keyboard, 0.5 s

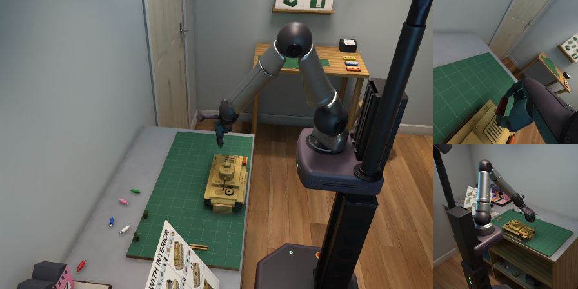R 13 840 1213, 0 100 0, -16 0 99, 24, tips 15 20 124, 16 74 125, 6 45 62, -10 43 56, -22 42 51. Base. Camera 1010, 0 58 82, 100 0 0

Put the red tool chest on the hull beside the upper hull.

> d64 f7 s95 e9 x16
